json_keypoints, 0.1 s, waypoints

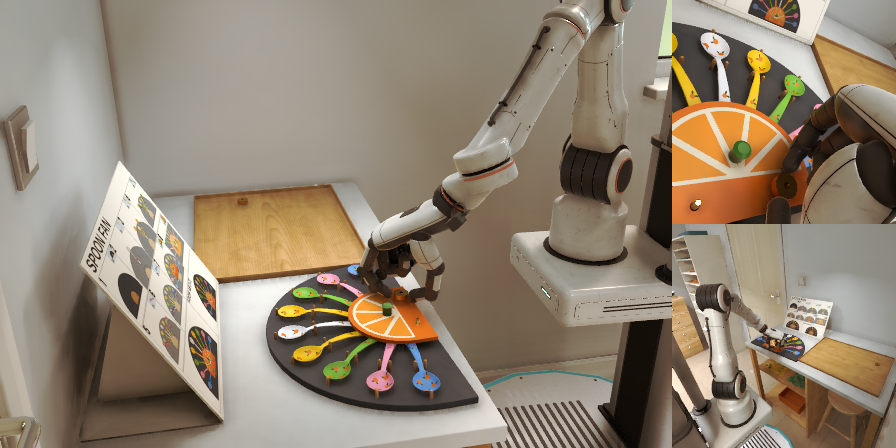R 508 212 28, -1 0 -100, 86 -51 -1, 16, tips 23 39 155, 25 89 157, 9 63 92, -14 58 83, -31 58 75. Base. Camera 732 1252 627, -10 -91 -39, -99 12 -2
{"arm": {"points": [508.6, 212.3, 148.2, 492.1, 221.2, 28.3, 523.2, 202.7, 28.1], "thumb": [23.4, 38.6, 154.7], "index": [25.2, 89.4, 157.3], "middle": [9.3, 62.7, 92.2], "ring": [-14.1, 58.1, 83.1], "little": [-30.9, 58.2, 75.0]}, "base": [0.0, 0.0, 0.000]}

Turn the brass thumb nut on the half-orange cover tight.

{"arm": {"points": [507.4, 212.2, 148.2, 491.4, 212.6, 28.2, 523.9, 211.3, 28.2], "thumb": [24.4, 41.6, 154.7], "index": [25.2, 88.9, 156.9], "middle": [8.3, 62.2, 105.7], "ring": [-14.0, 56.7, 93.0], "little": [-29.8, 55.8, 84.8]}, "base": [0.2, -0.4, 0.000]}
